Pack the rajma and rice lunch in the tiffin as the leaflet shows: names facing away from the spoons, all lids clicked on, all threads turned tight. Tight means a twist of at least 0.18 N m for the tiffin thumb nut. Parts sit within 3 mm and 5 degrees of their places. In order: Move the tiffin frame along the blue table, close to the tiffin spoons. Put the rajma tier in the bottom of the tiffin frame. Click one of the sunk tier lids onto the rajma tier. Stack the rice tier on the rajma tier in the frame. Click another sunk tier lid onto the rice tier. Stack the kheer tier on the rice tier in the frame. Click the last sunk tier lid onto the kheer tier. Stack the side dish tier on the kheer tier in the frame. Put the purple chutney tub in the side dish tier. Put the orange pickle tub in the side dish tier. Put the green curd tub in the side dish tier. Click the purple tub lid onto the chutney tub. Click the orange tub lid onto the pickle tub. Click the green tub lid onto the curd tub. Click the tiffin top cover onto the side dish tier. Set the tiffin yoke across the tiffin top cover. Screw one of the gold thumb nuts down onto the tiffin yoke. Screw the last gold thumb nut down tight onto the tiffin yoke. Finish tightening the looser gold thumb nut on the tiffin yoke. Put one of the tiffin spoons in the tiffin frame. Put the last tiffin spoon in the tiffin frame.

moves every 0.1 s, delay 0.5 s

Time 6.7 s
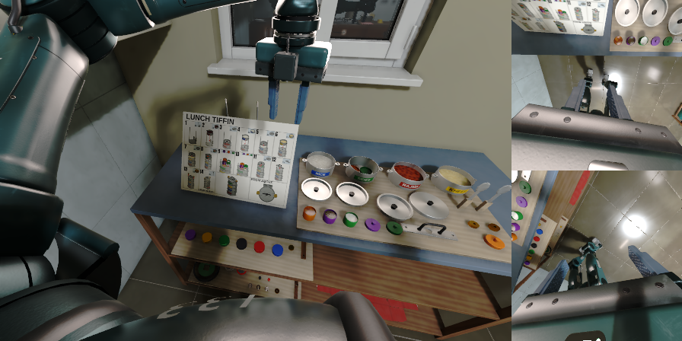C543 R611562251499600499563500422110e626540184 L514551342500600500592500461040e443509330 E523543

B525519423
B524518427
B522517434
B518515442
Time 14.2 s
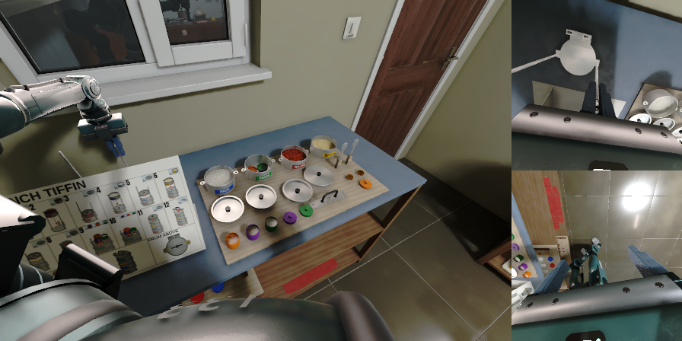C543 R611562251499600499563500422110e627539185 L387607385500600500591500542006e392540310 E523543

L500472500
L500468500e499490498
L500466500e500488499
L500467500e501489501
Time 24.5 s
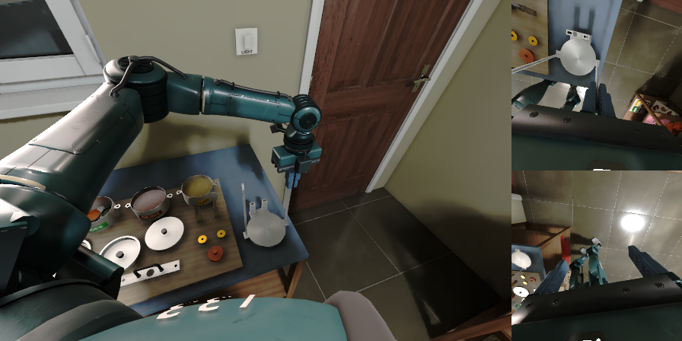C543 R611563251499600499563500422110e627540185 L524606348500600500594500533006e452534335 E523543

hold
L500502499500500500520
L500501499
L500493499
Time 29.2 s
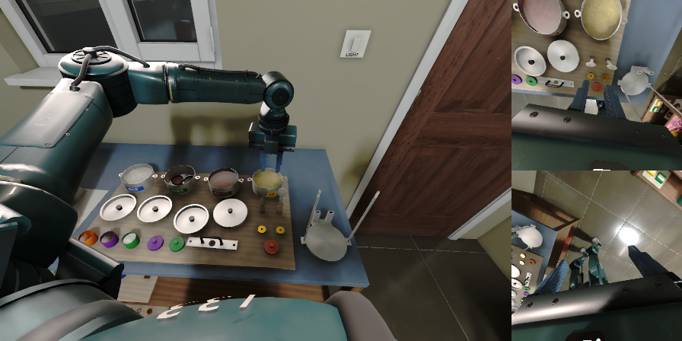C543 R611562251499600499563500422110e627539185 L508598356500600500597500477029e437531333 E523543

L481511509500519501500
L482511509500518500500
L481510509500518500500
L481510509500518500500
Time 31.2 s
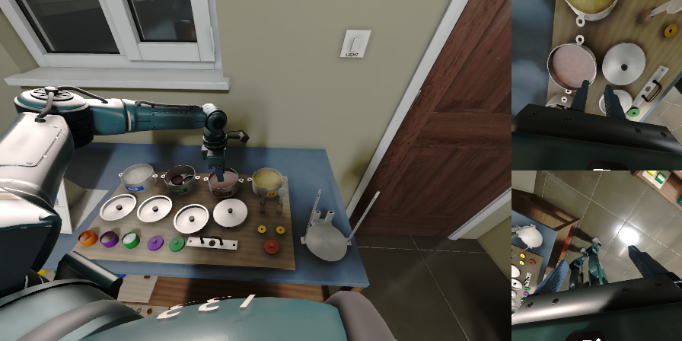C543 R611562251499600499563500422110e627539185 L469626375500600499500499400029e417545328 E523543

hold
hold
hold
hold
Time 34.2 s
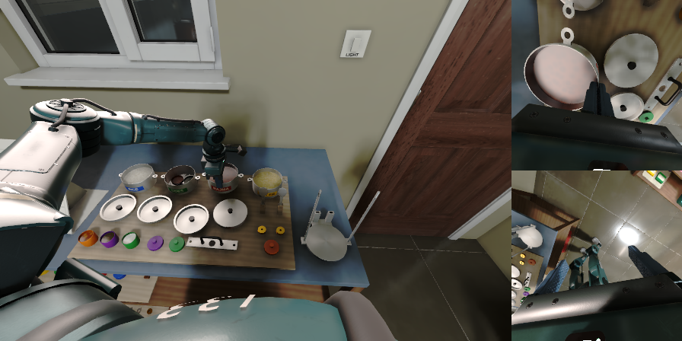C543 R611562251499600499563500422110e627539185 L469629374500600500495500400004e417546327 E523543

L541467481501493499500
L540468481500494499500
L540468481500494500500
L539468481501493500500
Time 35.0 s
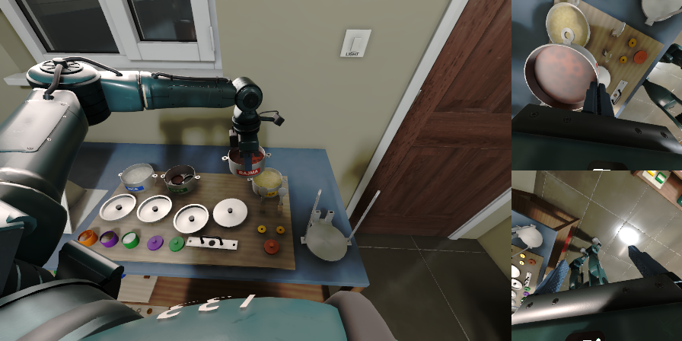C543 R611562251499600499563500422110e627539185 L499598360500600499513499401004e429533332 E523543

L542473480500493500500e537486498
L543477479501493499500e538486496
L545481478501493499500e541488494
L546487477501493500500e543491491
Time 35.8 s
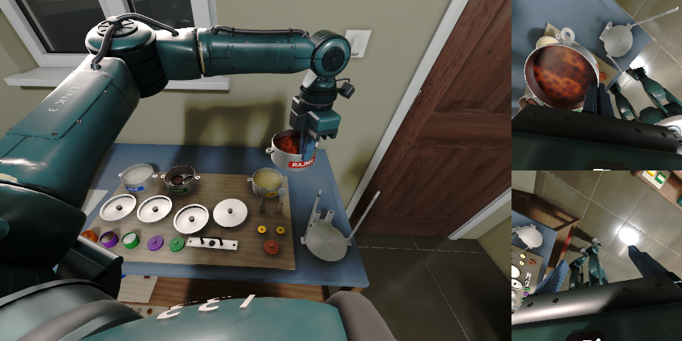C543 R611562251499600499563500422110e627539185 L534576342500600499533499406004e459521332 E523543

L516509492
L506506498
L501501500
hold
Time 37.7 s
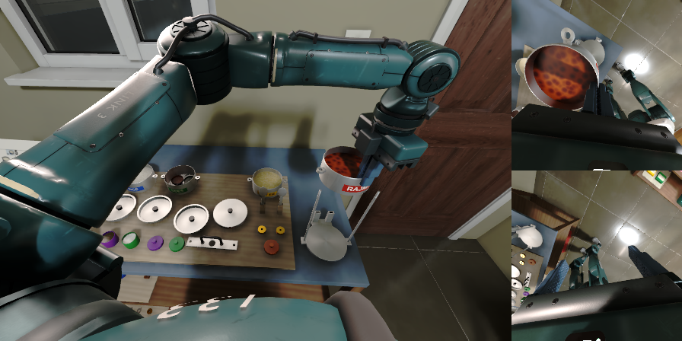C543 R611562251499600499563500422110e627539185 L555578322499600500515500401004e480521326 E523543

L500501499
hold
hold
hold
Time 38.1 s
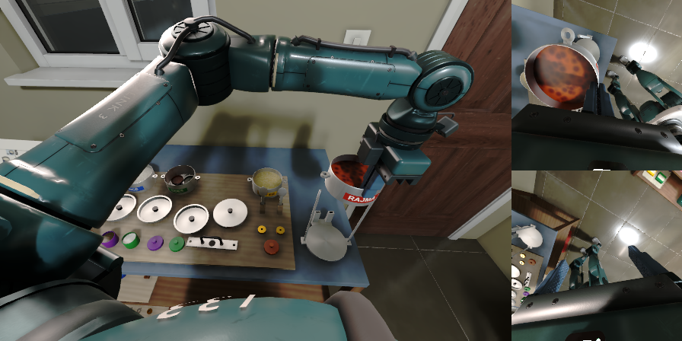C543 R611562251499600499563500422110e627539185 L555580318498600500498500400004e481521326 E523543

hold
hold
L499505500
L499512500500501500500
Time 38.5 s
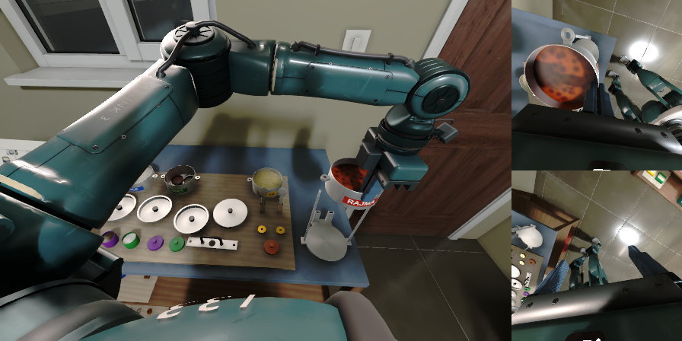C543 R611562251499600499563500422110e627539185 L555581317499600500496500400004e481522326 E523543

L500515500
L500514501
L500512500
L500511499
L500508500
L500506500
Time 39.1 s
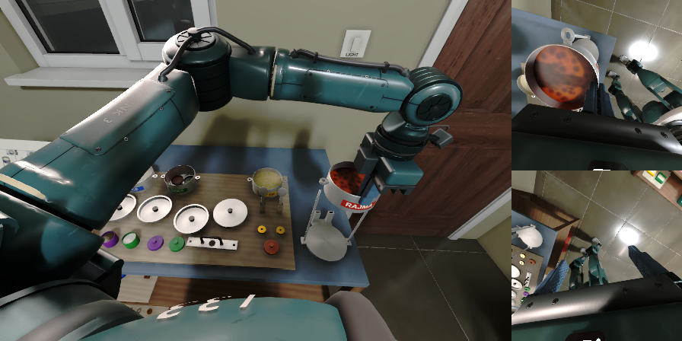C543 R611562251499600499563500422110e627539185 L555585317499600500495500400004e481525326 E523543

hold
hold
hold
L500510500
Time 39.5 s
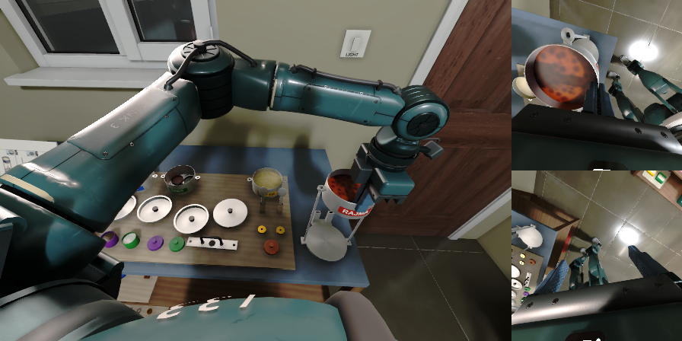C543 R611562251499600499563500422110e627539185 L555591317499600500495500400004e481528327 E523543

L500522500e501510501
L500535500501500500500e504515500
L500541500e504520500
L499547500e506523499
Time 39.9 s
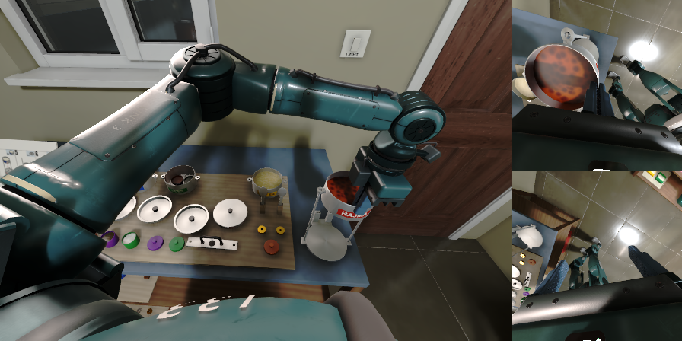C543 R611562251499600499563500422110e627539185 L555592317499600500496500400004e481528327 E523543

Re499499500 L500547500e505524498
L500547500e505527497
L500547500e507527495
L500544500e507524494
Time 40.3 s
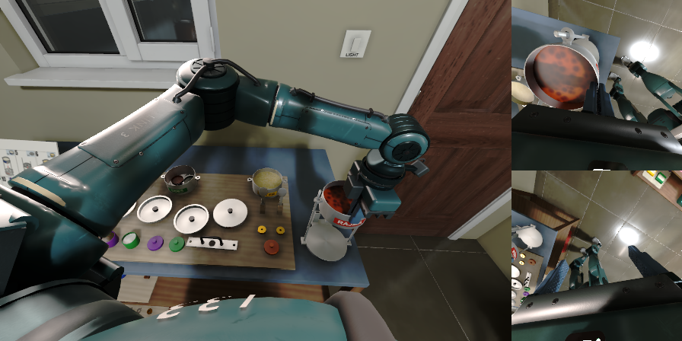C543 R611562251499600499563500422110e627539185 L555605317499600500496500400004e482535327 E523543

L499539500e506522494
L499529500e505518495
L500519500e503511496
L500512500e503507497
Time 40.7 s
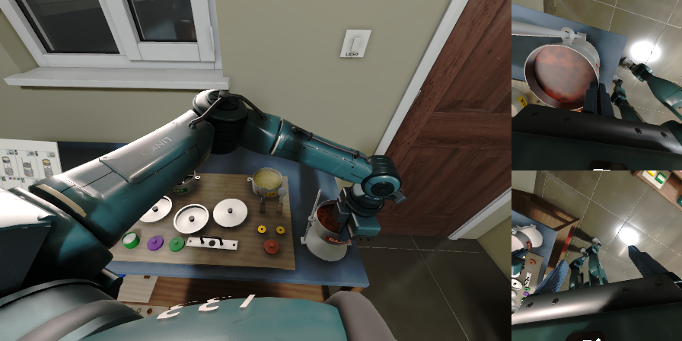C543 R611562251499600499563500422110e627539185 L555626317499600500496500400004e485547326 E523543

L500508500e502505498
L500504500e501502499
hold
hold
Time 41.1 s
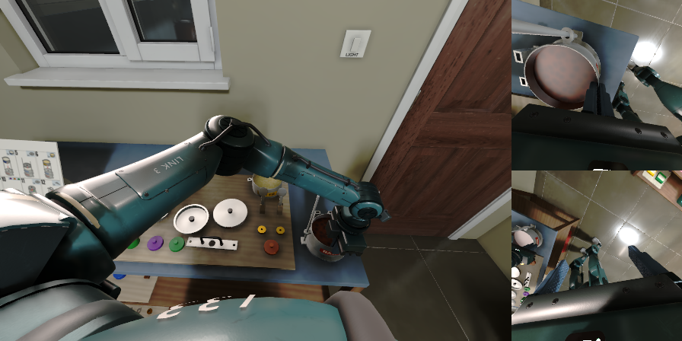C543 R611562251499600499563500422110e627539185 L555640317499600500496500400004e486555323 E523543

L499502501500500500514
hold
hold
hold
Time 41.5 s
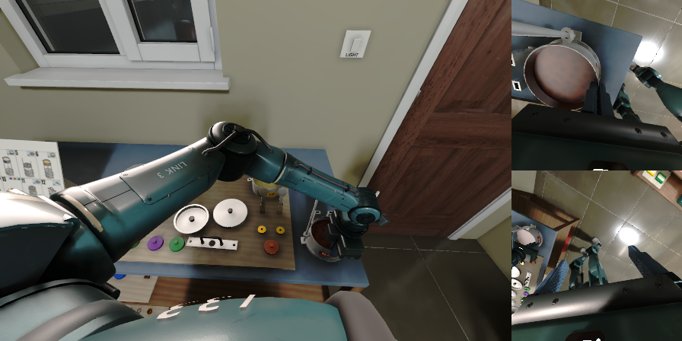C543 R611562251499600499563500422110e627539185 L555642317499600500496500400004e487556323 E523543

L500498499
L500488499
L501477499
L501465494
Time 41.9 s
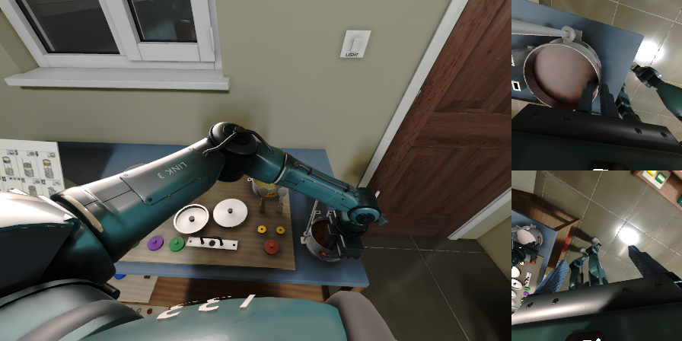C543 R611562251499600499563500422110e627539185 L555642317498600500496500400018e487556323 E523543

L500458486e496472506
L499453480499500500500e497468505
L498452477499499500518
L488454480500496500500
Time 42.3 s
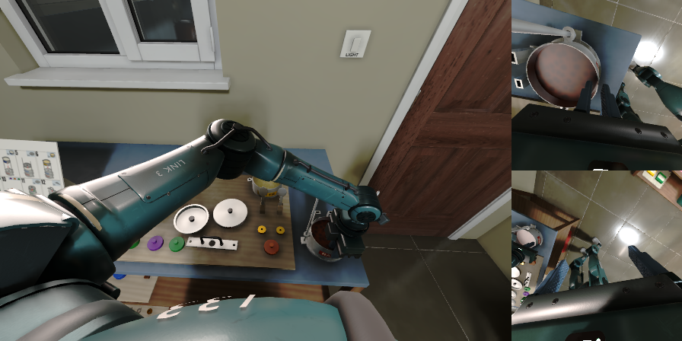C543 R611562251499600499563500422110e627539185 L555638317499600501496501400018e486553324 E523543

L477461486500491500500
L465476499500486500500
L456490510499482500500e459487514
L452498515499480500500
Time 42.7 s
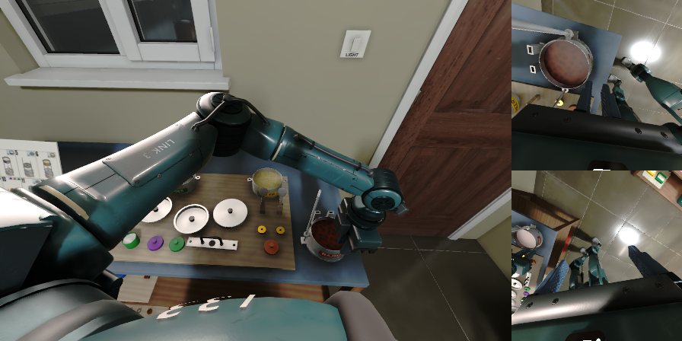C543 R611562251499600499563500422110e627539185 L554619310499600500496500400018e485541326 E523543

L452500516500480501500
L453501516500480501500
L453501516500480500500
L452501516500481500500e449496501
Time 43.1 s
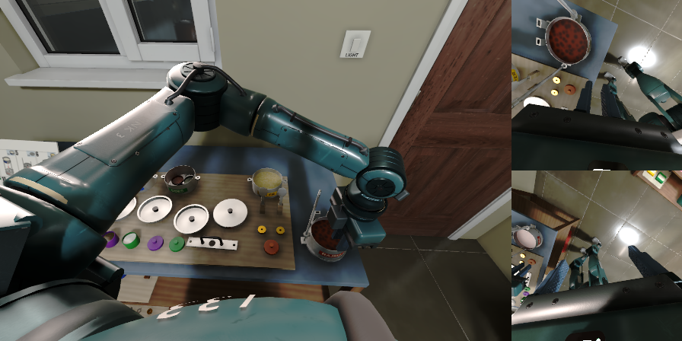C543 R611562251499600499563500422110e627539185 L541607308500600500514501401026e472533331 E523543

L452501516500481501500e451494497
L452500516500481501500
L453500515500480501500
L452500516500480500500
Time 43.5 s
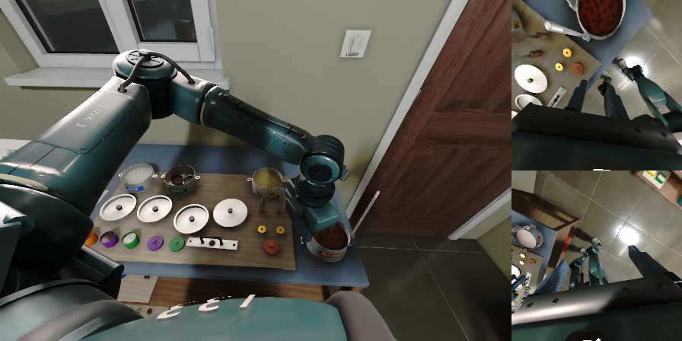C543 R611562251499600499563500422110e627539185 L521607315500600500543500410036e451531334 E523543

L452500516500481500500
L452500516500481500500e453501479
L453500516500481501500
L453500516500480501500
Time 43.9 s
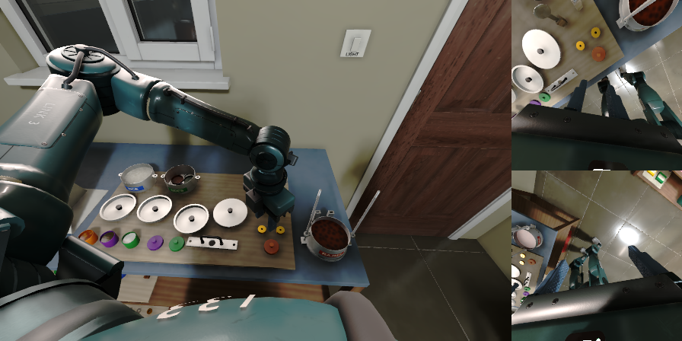C543 R611562251499600499563500422110e627539185 L500607321499600500567501426036e429530332 E523543

L452501515500480500500
L452500515500481500500
L452500516500481501500
L453500516501481501500
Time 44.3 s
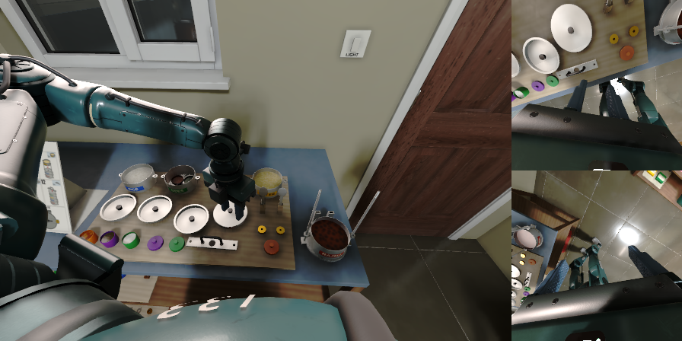C543 R611563251499600499563500422110e627540185 L480608328500600500585500447036e408532323 E523543

L453500516501481500500
L452500516500480500500
L452500515500480501500
L453500515500481501500
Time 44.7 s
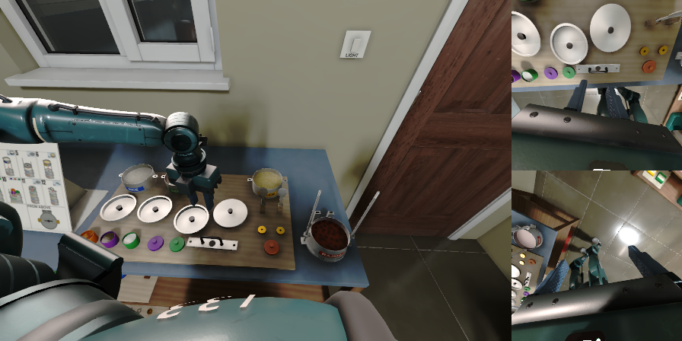C543 R611563251499600499563500422110e627540185 L460608335500600500596500474036e391536309 E523543

L453500516500481500500
L453500516500480500500
L453500515500480501500e494507483
L453500515500481501500e495507486
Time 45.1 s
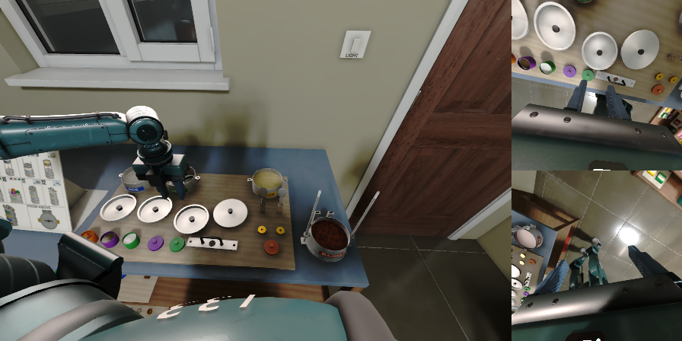C543 R611563251499600499563500422110e627540185 L440608342500600500600500502036e381540296 E523543

L453500516500481500500e497506489
L452500516501481500500
L453500515501481500500
L453502515500480501500
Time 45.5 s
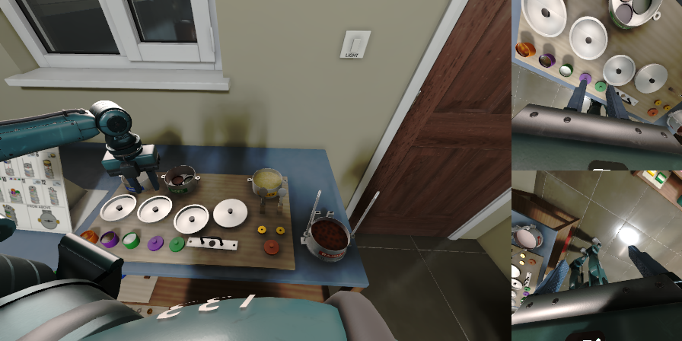C543 R611562251499600499563500422110e627539185 L420607348500600500595500531036e377542287 E523543

L453504516500480501500
L456515515500482501500
L462528512500485500500
L475541509501490500500
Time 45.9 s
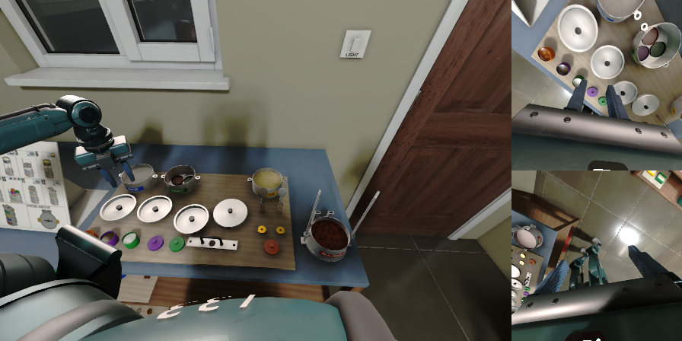C543 R611562251499600499563500422110e627539185 L400607355501600500583499556036e376544283 E523543

L487550505501495501500
L496551502
L500547501
L501537500
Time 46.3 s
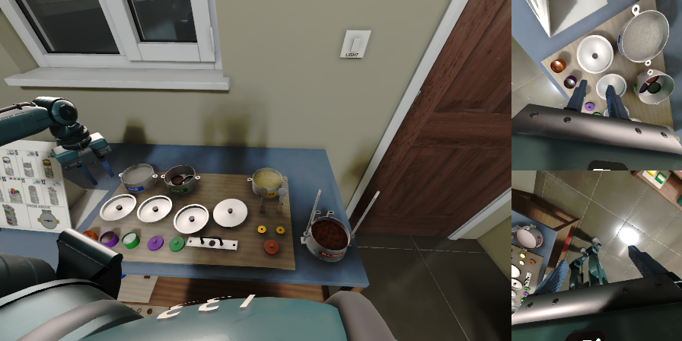C543 R611562251499600499563500422110e627539185 L381614361501600500565500576036e377542287 E523543

L500525500e507507510
L500512500e503506503
L501504500
hold
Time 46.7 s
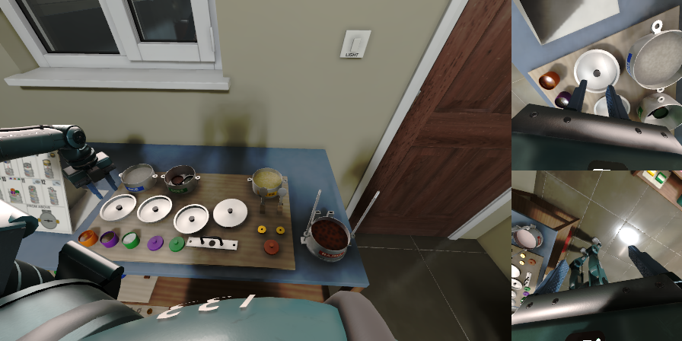C543 R611562251499600499563500422110e627539185 L378634362500600500561500579036e382542297 E523543

hold
hold
hold
hold
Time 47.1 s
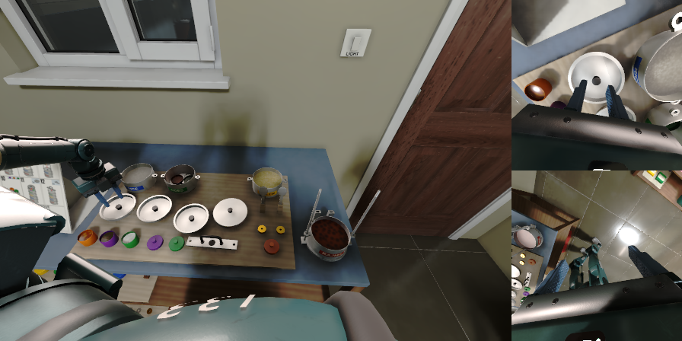C543 R611562251499600499563500422110e627539185 L378640362500600500561500579036e384544299 E523543

L500506500
L500513500
L500517500
L500516500
L500513500
L500511500
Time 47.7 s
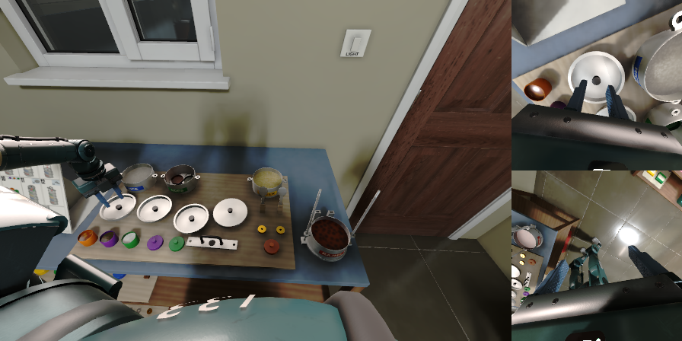C543 R611562251499600499563500422110e627539186 L378641362500600500561500579036e384544300 E523543

L500507500
hold
hold
L501499500500500500464
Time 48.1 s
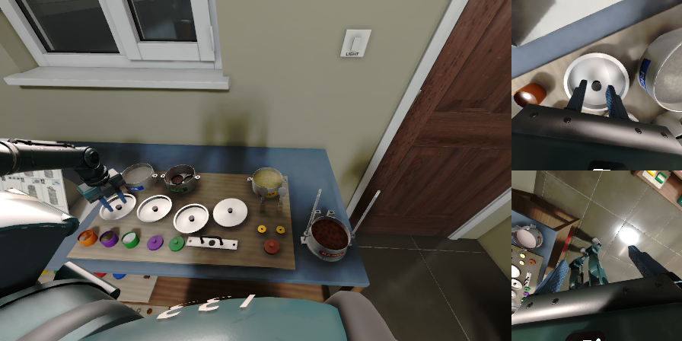C543 R611562251499600499563500422110e627539185 L378648362500600500561500579036e387546303 E523543

hold
L500500500
hold
hold
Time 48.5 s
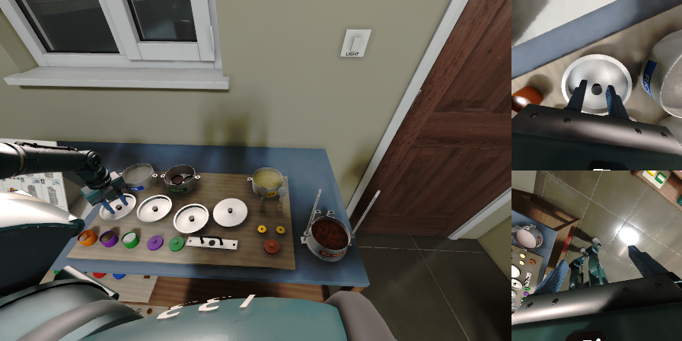C543 R611562251499600499563500422110e627539185 L378650362500600500561500579036e387547304 E523543

hold
hold
hold
L500490500
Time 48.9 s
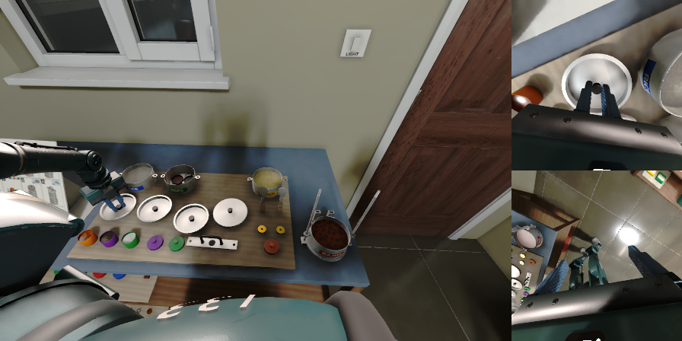C543 R611562251499600499563500422110e627539185 L378650362500600500561500579017e387547304 E523543

L500478500
L500464500
L500455499
L500449500
L500447500
L500446500
L500446500
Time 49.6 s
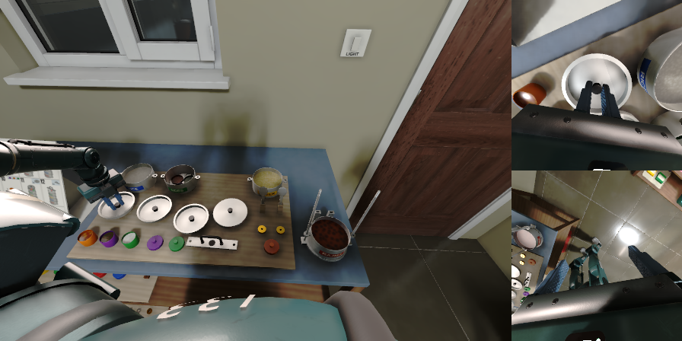C543 R611562251499600499563500422110e627539185 L378643362500600500561500579017e384544299 E523543

L500446499
L501446499
L501445500
L504447500
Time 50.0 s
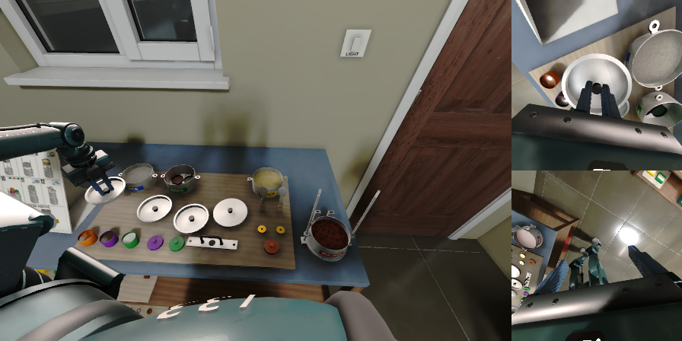C543 R611562251499600499563500422110e627539185 L378622362500600501561500579017e378542289 E523543

L516454498499502499500
L531463495499505499500
L543478493500507500500
L551492492500508500500
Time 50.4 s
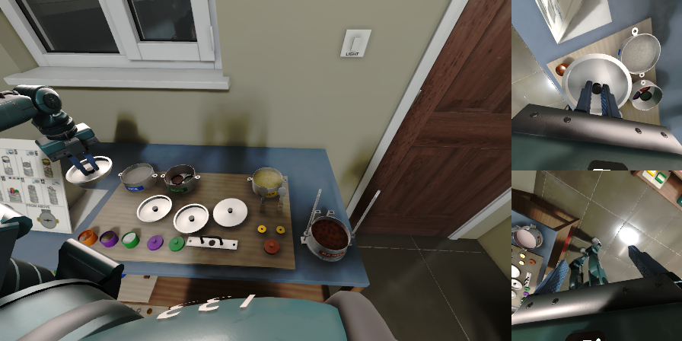C543 R611562251499600499563500422110e627539185 L378598362500600501561499579017e377541286 E523543

L554499491499508500500
L555500491499508499500
L555500491500509499500
L555501491500508499500
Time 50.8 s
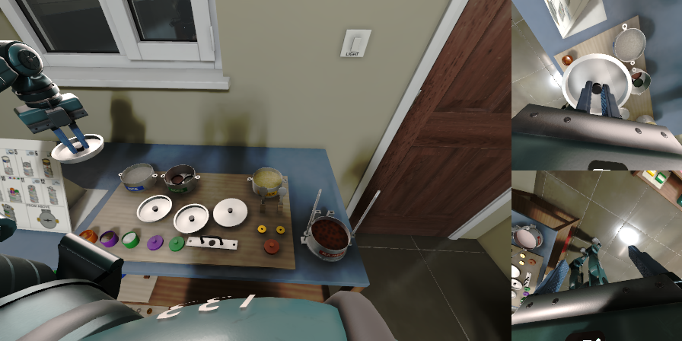C543 R611562251499600499563500422110e627539185 L387580360500600501565499576017e377540287 E523543

L555501491500508500500
L555500491500508499500e512492521
Re499499499 L554499491500509499500e514490523
L554500491499509499500e517489525
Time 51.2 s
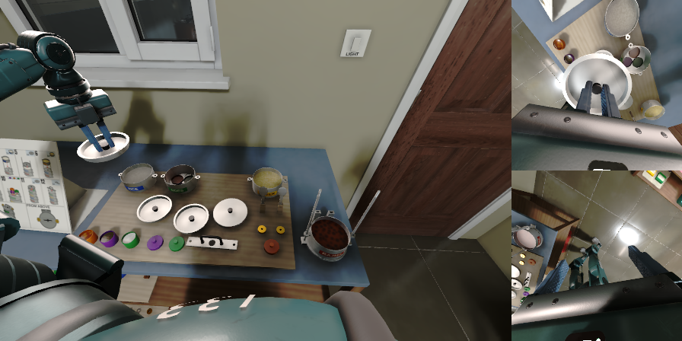C543 R611562251499600499563500422110e627539185 L409579357500600500573500568017e378539290 E523543

L554500491500508500500
L554500491500508500500
L554500491500508499500
L554500491500508499500
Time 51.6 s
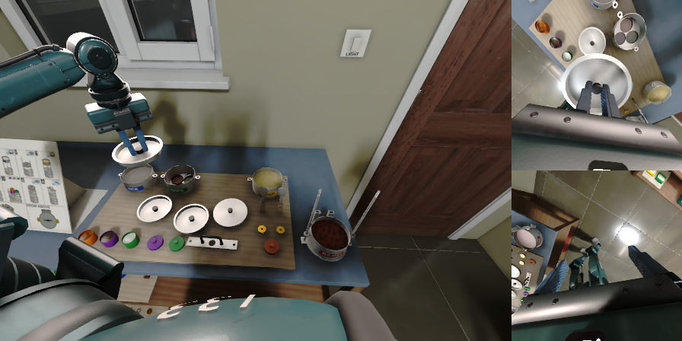C543 R611563251499600499563500422110e627539185 L432580353500600501581500559017e383537298 E523543

L554500491500508500500e534489529
L555499491500509500500
L554499491500508499500
L554500490500508499500
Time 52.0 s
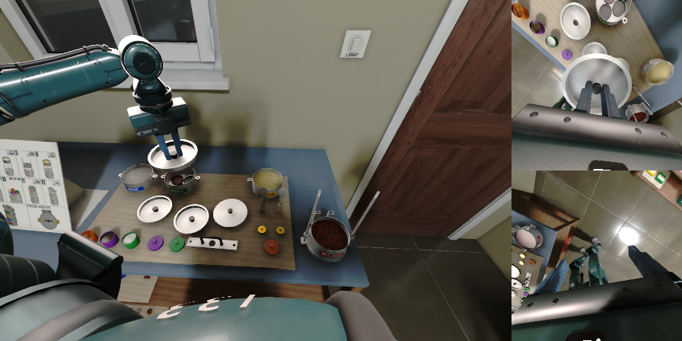C543 R611562251499600499563500422110e627540185 L455580349500600500588500548017e393534311 E523543

L553500490500508500500
L554499491500508500500e548493519
L554500491500508499500e548493515
L554500491500509499500e548493511
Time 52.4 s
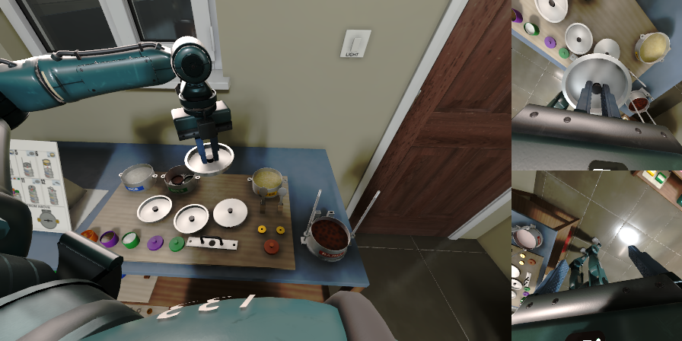C543 R611562251499600499563500422110e627539185 L478580345499600500593500537017e409529323 E523543

L553500491500509499500
L554499491500508500500
L554500491500508500500
L554500491501508499500
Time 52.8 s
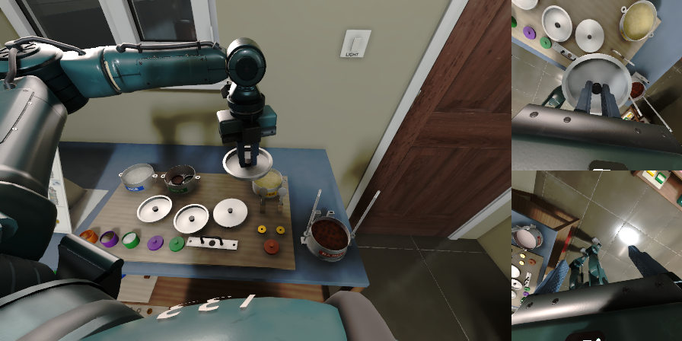C543 R611562251500600499563500422110e627539185 L501580341500600500597500526017e429527331 E523543

L553500491501508499500
L552501491500508499500
L549508492500508499500e548504488
L543518493501507500500e543509487
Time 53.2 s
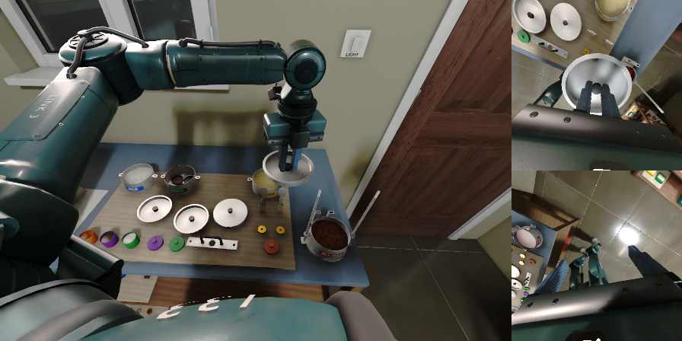C543 R611562251499600499563500422110e627539185 L524580337499600499599501514017e452526334 E523543

L526530496501504500500e526515492
L509538499e508518498
L499534502
L498524501
